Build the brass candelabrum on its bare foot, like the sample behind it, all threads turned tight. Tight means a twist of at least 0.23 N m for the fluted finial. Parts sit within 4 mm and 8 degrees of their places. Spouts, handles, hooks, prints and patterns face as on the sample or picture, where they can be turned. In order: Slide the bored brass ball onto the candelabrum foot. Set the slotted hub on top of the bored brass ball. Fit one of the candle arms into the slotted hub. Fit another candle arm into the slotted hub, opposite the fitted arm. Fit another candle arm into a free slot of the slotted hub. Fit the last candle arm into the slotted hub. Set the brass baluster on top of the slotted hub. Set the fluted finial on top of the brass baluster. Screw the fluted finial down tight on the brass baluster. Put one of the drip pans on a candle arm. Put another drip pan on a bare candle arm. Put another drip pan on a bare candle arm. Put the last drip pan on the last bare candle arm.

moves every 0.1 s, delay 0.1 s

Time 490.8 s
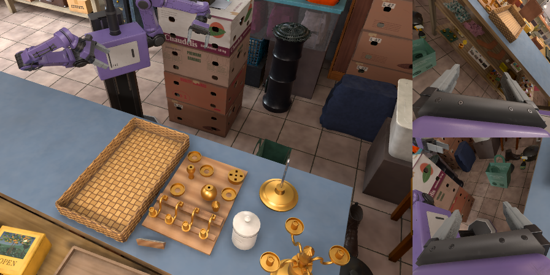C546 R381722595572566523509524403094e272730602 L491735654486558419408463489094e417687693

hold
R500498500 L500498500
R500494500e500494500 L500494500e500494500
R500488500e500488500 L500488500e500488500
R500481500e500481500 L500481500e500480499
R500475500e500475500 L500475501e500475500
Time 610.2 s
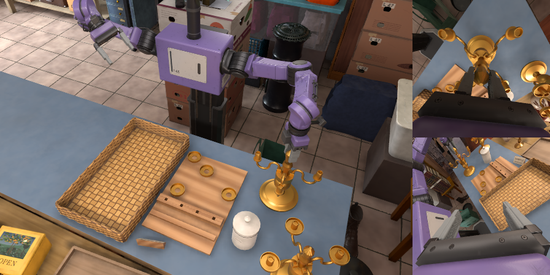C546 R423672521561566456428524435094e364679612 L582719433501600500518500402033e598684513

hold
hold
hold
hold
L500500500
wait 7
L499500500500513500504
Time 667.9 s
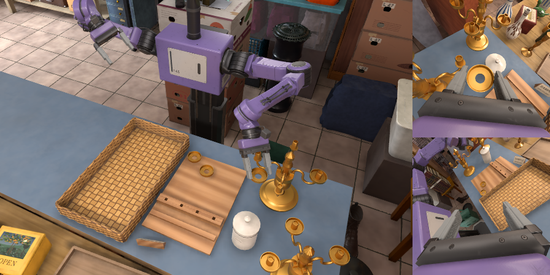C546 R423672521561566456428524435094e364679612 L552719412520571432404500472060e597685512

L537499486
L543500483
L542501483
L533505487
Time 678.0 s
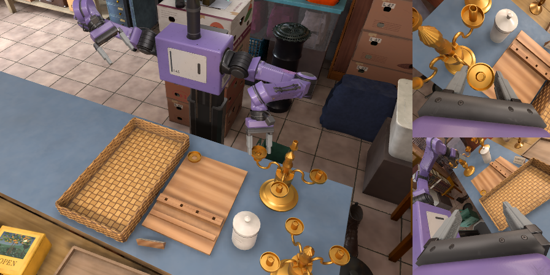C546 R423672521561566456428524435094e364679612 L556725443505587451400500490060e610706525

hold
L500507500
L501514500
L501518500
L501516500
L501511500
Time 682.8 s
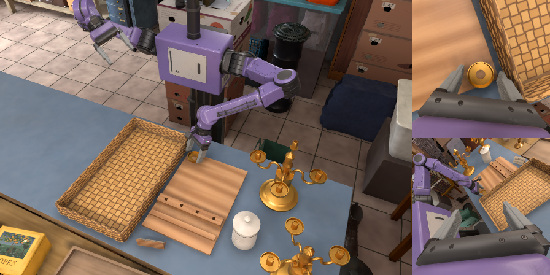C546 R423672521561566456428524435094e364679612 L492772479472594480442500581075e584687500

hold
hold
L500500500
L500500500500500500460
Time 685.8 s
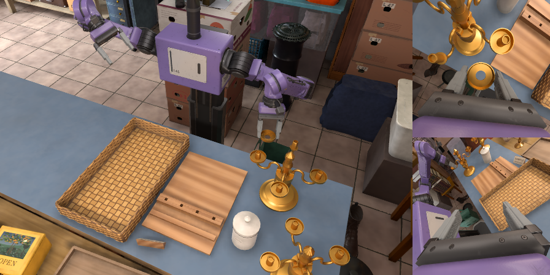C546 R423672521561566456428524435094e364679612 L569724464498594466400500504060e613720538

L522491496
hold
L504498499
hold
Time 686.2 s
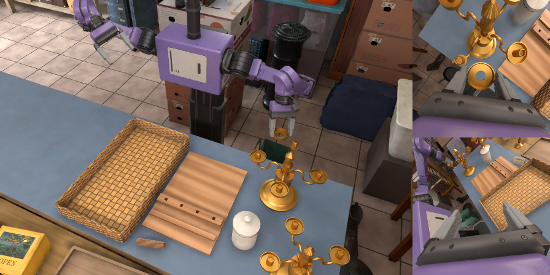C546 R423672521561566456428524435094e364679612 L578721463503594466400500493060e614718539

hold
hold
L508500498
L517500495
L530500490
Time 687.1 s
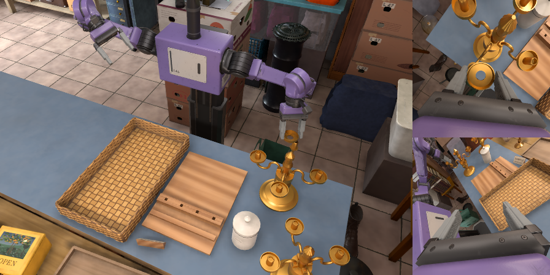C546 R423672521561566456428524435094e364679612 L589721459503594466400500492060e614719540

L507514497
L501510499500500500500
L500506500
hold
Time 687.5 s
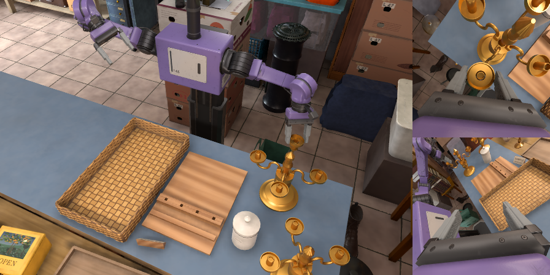C546 R423672521561566456428524435094e364679612 L593725458503594467400500492060e614721542

hold
hold
hold
L499507500
L499514500
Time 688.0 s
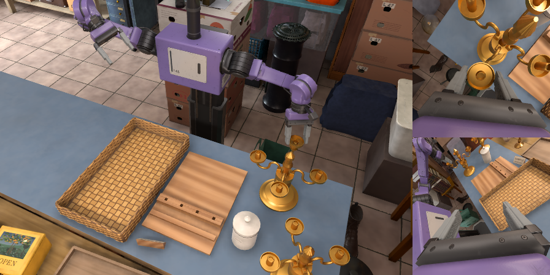C546 R423672521561566456428524435094e364679612 L593726458503594467400500492060e614721542

L499518499
L500516499
L500511499
hold
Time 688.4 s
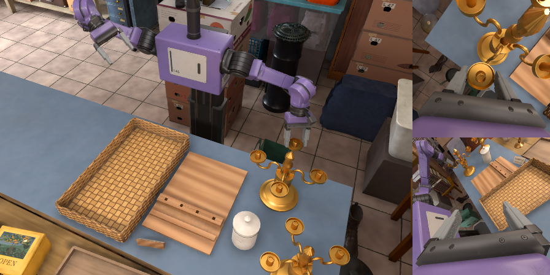C546 R423672521561566456428524435094e364679612 L593731458503594467400500492060e614724543

hold
hold
hold
L500500500500500500515
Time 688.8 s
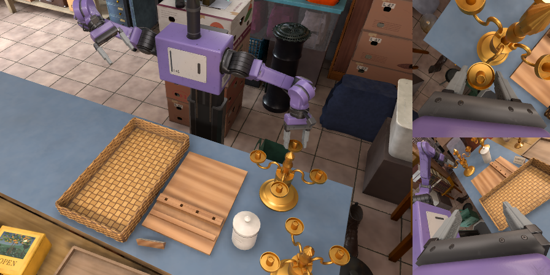C546 R423672521561566456428524435094e364679612 L593732458503594466400500492060e613724544

hold
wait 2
L500499501
L500493503
L499484505
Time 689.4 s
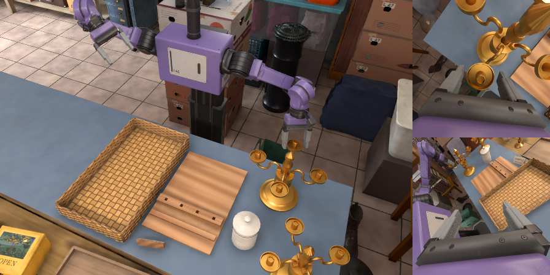C546 R423672521561566456428524435094e364679612 L593732458503594466400500492075e613724544

L498471510
L495462517
L488462530
L482468542
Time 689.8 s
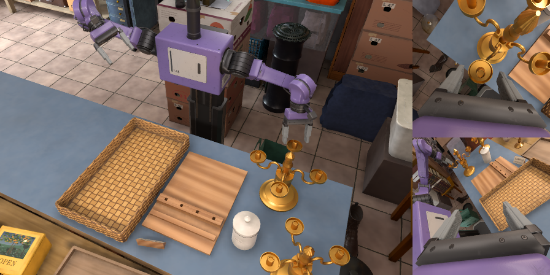C546 R423672521561566456428524435094e364679612 L592725460503594466400500492075e614721543

L477477549
L477484549e505493522
L481489540e505493521
L486493530e504490518
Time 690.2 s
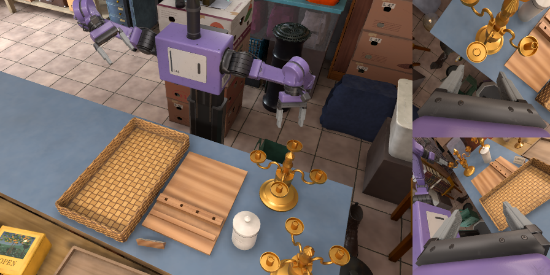C546 R423672521561566456428524435094e364679612 L586716473503594466400500492075e615720547

L491496518e503493512
hold
hold
hold
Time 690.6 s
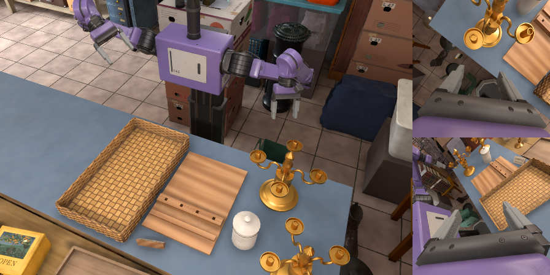C546 R423672521561566456428524435094e364679612 L583714481503594466400500492075e616717552

hold
hold
hold
hold
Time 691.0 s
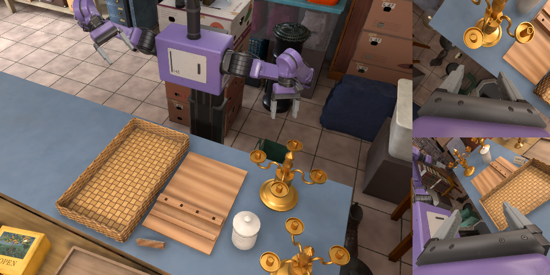C546 R423672521561566456428524435094e364679612 L582714481503594466400500492075e617717552

hold
hold
hold
hold
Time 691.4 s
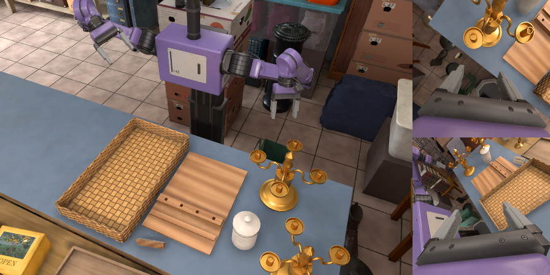C546 R423672521561566456428524435094e364679612 L582714481503594466400500492075e617717552

done
